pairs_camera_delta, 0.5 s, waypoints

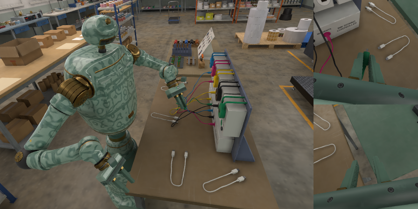R -110 315 691, 65 74 20, -39 55 -74, 32. L 150 9 992, 44 90 1, -79 39 -47, 13. Base. Camera 1674, -5 -81 -58

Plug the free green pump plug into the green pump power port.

R: position x=+0 y=+0 z=+0 rotation rx=+0.0 ry=+0.0 rz=-0.1 | L: position x=+66 y=+41 z=-84 rotation rx=-1.3 ry=-27.8 rz=-21.6 grip=-13 | base forward=+0 left=+0 turn_left=+0.0
